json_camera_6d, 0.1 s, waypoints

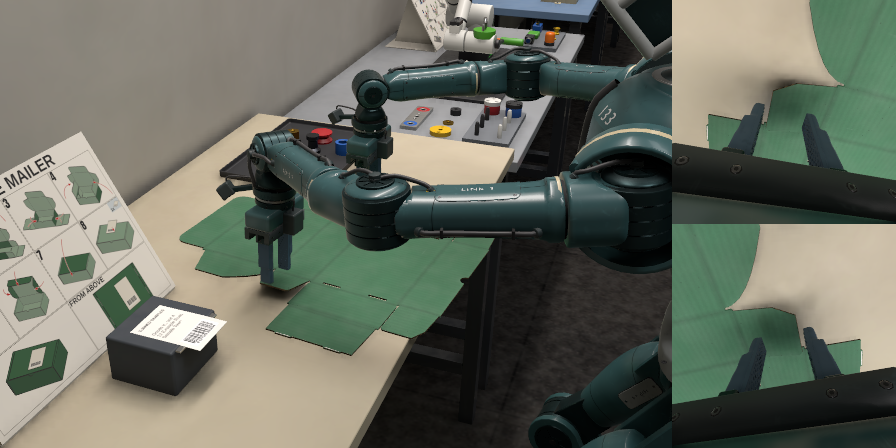R 66 -73 1665, 1 87 50, 46 -44 77, 44. L -100 74 1385, -2 91 42, 47 -37 80, 44. Base. Camera 752, -1 -89 -46
{"right": {"position": [0.066, -0.073, 1.665], "rotation": [-0.890, -0.220, 0.400, 0.457, -0.445, 0.771], "gripper": 0.044}, "left": {"position": [-0.100, 0.074, 1.385], "rotation": [-0.882, -0.214, 0.419, 0.470, -0.366, 0.803], "gripper": 0.044}, "base": [0.000, 0.000, 0.000]}

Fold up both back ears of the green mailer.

{"right": {"position": [0.069, -0.060, 1.681], "rotation": [-0.887, -0.223, 0.405, 0.454, -0.251, 0.855], "gripper": 0.044}, "left": {"position": [-0.105, 0.095, 1.387], "rotation": [-0.882, -0.214, 0.419, 0.463, -0.551, 0.694], "gripper": 0.044}, "base": [0.000, 0.000, 0.000]}
